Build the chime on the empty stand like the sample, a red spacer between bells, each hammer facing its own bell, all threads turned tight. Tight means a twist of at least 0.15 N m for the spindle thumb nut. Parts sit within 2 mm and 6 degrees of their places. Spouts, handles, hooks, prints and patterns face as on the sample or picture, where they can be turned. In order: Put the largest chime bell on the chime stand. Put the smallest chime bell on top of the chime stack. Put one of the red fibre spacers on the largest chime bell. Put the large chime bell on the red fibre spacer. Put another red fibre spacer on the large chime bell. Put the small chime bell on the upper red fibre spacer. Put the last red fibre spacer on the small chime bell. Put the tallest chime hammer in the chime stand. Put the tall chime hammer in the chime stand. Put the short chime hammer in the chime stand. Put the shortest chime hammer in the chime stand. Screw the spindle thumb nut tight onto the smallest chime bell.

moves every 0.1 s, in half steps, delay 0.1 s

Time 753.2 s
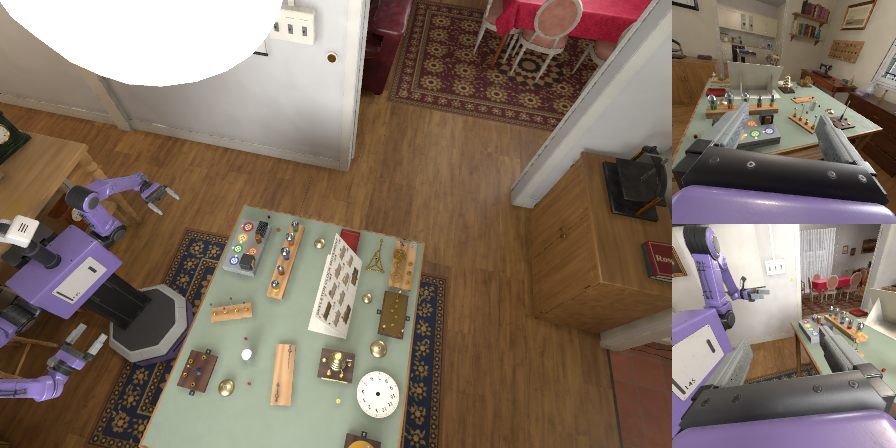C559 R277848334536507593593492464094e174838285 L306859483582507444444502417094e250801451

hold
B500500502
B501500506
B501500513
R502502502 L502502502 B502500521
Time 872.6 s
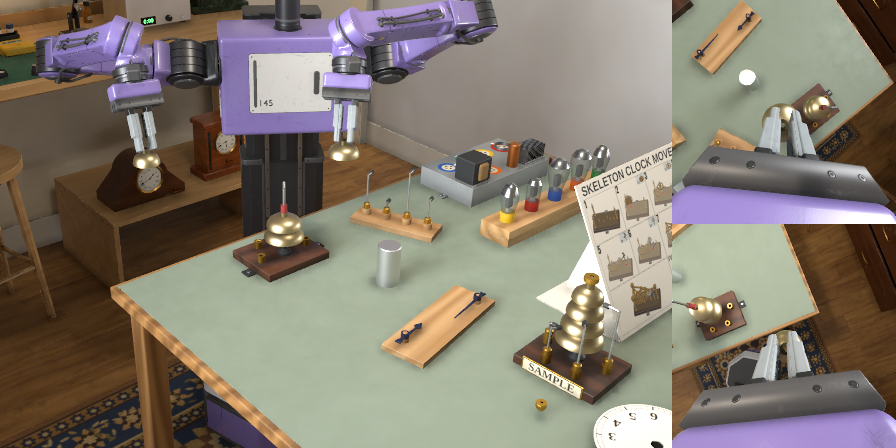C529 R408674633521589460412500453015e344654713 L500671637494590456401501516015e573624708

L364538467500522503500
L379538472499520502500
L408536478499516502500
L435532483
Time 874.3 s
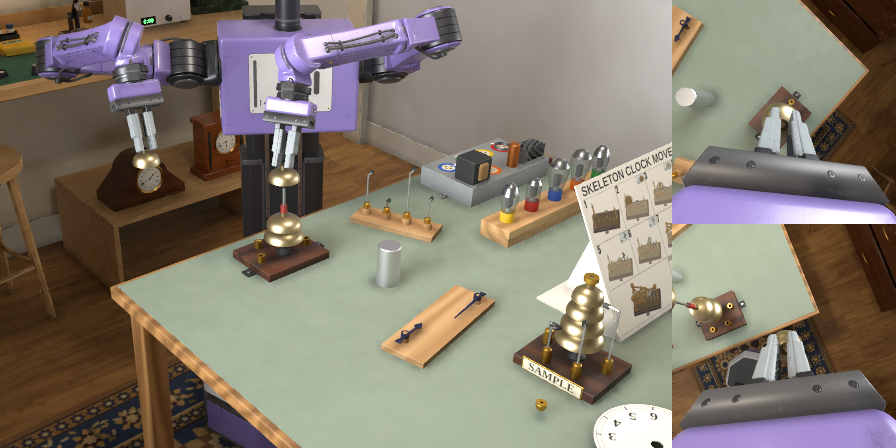C529 R408674633521589460412500453015e344654713 L475681631487590458404500529015e555628696

L500536500
L500534500
L500536500
L500540500
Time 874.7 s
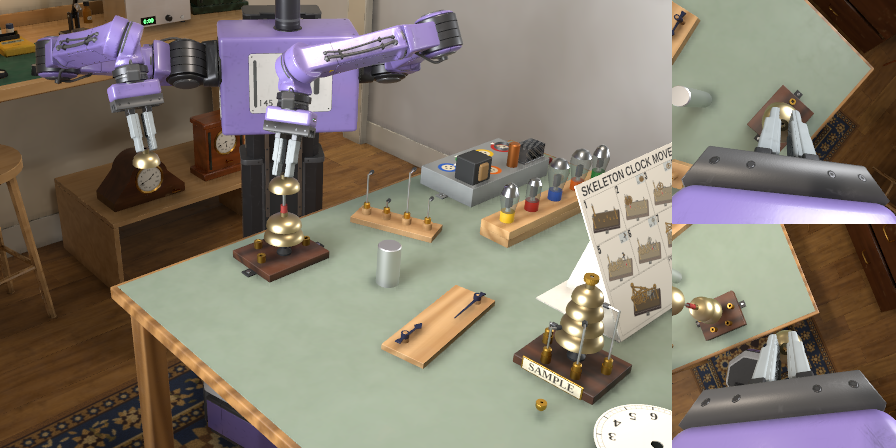C529 R408674633521589460412500453015e344654713 L475687631487590458404500529015e556630694

L502548501
L502556501
L502556501
L502546501
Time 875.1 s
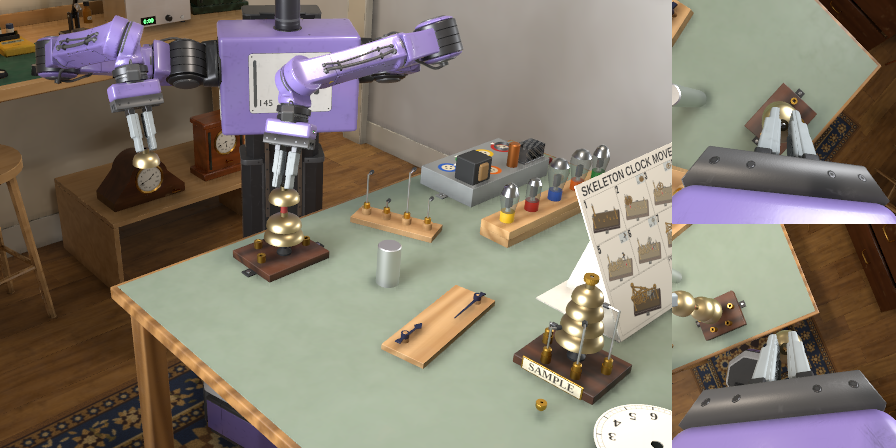C529 R408674633521589460412500453015e344654713 L475694631487590457404500529015e556634693

L502532501
L502522501
hold
hold
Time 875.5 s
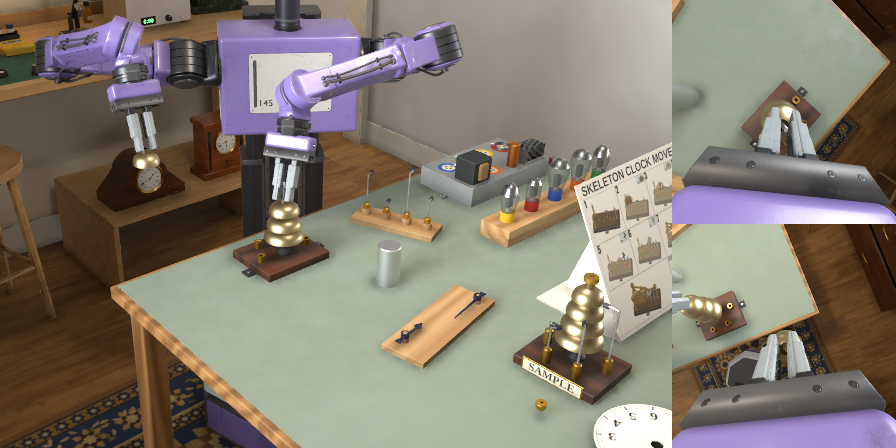C529 R408674633521589460412500453015e344654713 L475700631487590457404500529015e556635692

hold
L502502501500500500523
hold
hold
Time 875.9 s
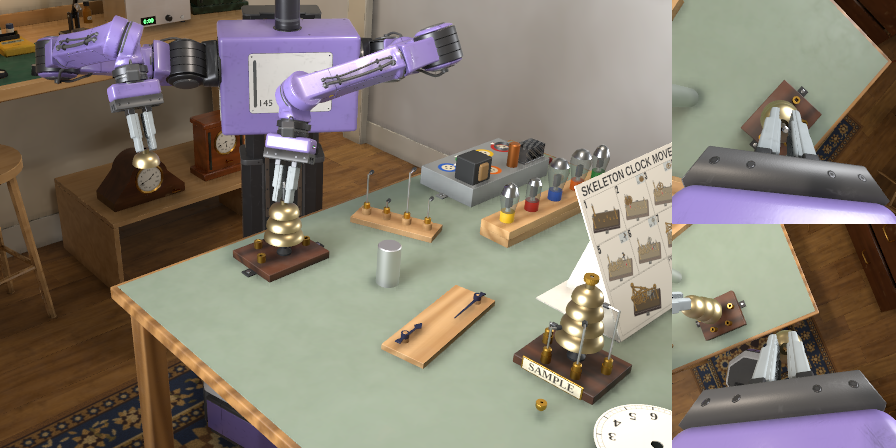C529 R408674633521589460412500453015e344654713 L475700631487590457404500529038e556635692

hold
hold
L502494504
L504486511
L508476528
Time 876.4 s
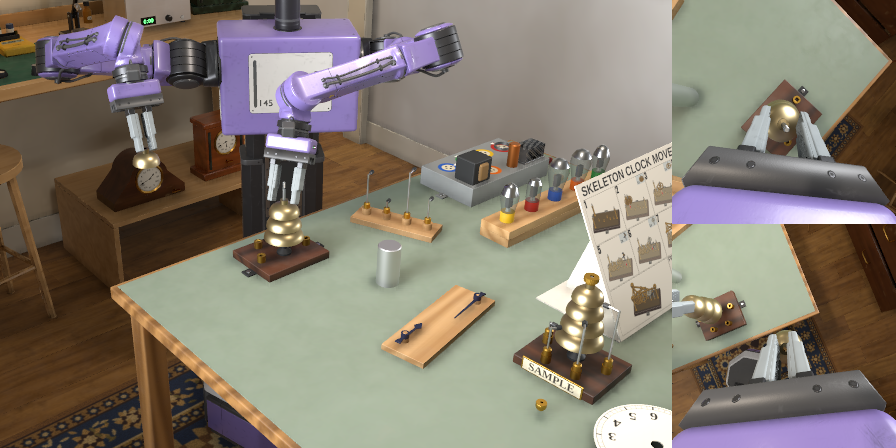C529 R408674633521589461412500453015e344654713 L476700632487590457404500529038e557635692

L513468543500498500500
L524468555500496500500
L535472560500492500500
L554476560503484500500
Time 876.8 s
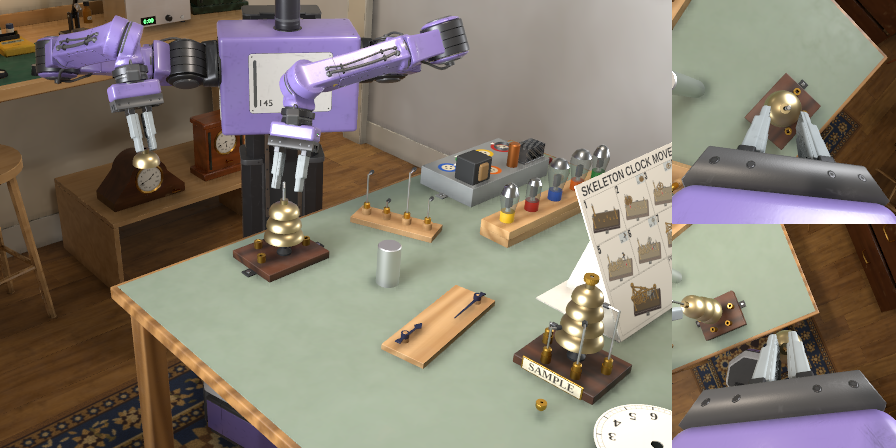C529 R408674633521589461412500453015e344654713 L479695639488589457404500528038e561631696

L575478557503476500500
L598478558503466500500
L619478561504460498500
L632480564504454498500
